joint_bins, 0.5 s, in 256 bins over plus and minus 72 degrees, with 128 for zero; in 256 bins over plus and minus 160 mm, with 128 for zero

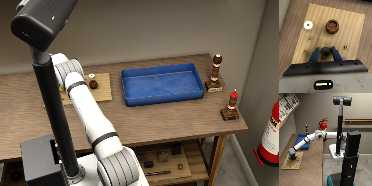R joints -99 68 54 -33 63 -71, 60 724 28, 48 6 -87, 11 -99 0, 42. Torso joints 551. Base. Camera -71 -582 1138, 25 69 -68, 93 -36 -2

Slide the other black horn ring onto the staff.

128 127 128 128 128 128 1 128 128 128 128
